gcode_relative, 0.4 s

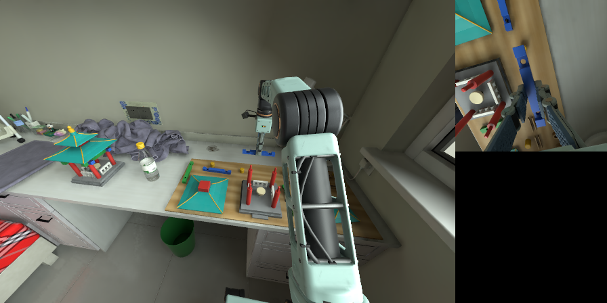R 613 90 158, 0 0 -100, 100 0 0, 17. Base. Camera 6 148 589, 79 12 -59, 15 -99 0

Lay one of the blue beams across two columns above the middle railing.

G91 G1 X-39.1 Y-8.3 Z55.9 A0.0 B0.0 C0.0 S0.0
